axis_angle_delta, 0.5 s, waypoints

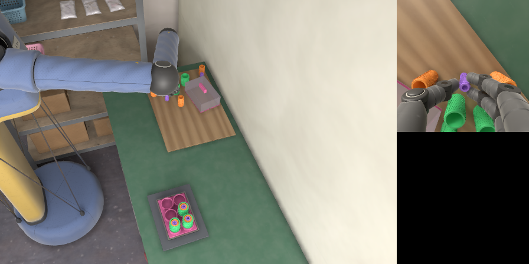R 749 -52 932, 0 0 -100, -67 74 0, 12, tips 0 -18 176, 15 16 179, -15 18 178. Camera 335 -1280 2363, 26 53 -81, 92 -38 5

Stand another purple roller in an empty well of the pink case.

gripper: 0.0; thumb: 0.0 1.0 -0.3; index: 0.0 -0.9 -0.2; middle: 0.0 -0.8 -0.2
